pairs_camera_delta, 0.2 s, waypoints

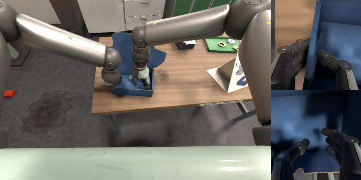R 22 -36 687, -1 53 85, 100 7 -3, 36, tips 0 -23 145, 23 21 147, 0 30 149, -23 34 150. L -127 -50 706, -13 6 99, 99 7 12, 3, tips 0 7 140, 23 -13 145, 0 -14 145, -23 -14 145. Base. Head -1 58. Camera 610, 0 -53 -85

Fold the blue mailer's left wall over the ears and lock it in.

R: position x=+2 y=-25 z=-41 rotation rx=+0.6 ry=-0.2 rz=-0.1 grip=-7 thumb thumb_x=+0 thumb_y=+0 thumb_z=+0 index index_x=+0 index_y=+1 index_z=+0 middle middle_x=+0 middle_y=-7 middle_z=-2 ring ring_x=+0 ring_y=-10 ring_z=-3 | L: position x=+0 y=+1 z=-1 rotation rx=+0.0 ry=+0.1 rz=-0.1 grip=-3 thumb thumb_x=+0 thumb_y=-15 thumb_z=-7 index index_x=+0 index_y=+10 index_z=-4 middle middle_x=+0 middle_y=+11 middle_z=-4 ring ring_x=+0 ring_y=+11 ring_z=-4 | base forward=+0 left=+0 turn_left=+0.0
